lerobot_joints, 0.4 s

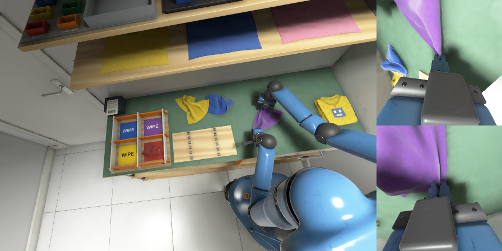R joints -25 38 53 0 -91 -129, 599 22 15, 0 0 -100, 44 90 0, 11. L joints -18 -16 123 -9 -81 -73, 422 136 35, 47 0 -88, -88 1 -47, 2. Torso joints 647. Base. Camera 113 444 1044, 39 6 -92, -11 -99 -11
{"right_j1.pos": -24.6, "right_j2.pos": 38.0, "right_j3.pos": 53.4, "right_j4.pos": 0.0, "right_j5.pos": -91.1, "right_j6.pos": -129.1, "right_grip.pos": 11, "left_j1.pos": -18.5, "left_j2.pos": -15.9, "left_j3.pos": 123.4, "left_j4.pos": -8.6, "left_j5.pos": -80.5, "left_j6.pos": -72.6, "left_grip.pos": 3, "t1.pos": 646.5, "forward.pos": 0.0, "left.pos": 0.0, "turn_left.pos": 0.0}

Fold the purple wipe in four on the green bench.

{"right_j1.pos": -24.4, "right_j2.pos": 37.6, "right_j3.pos": 53.0, "right_j4.pos": 0.2, "right_j5.pos": -90.7, "right_j6.pos": -129.2, "right_grip.pos": 4, "left_j1.pos": -18.5, "left_j2.pos": -15.8, "left_j3.pos": 123.3, "left_j4.pos": -8.6, "left_j5.pos": -80.7, "left_j6.pos": -72.6, "left_grip.pos": 0, "t1.pos": 646.2, "forward.pos": 0.0, "left.pos": -0.1, "turn_left.pos": 0.0}
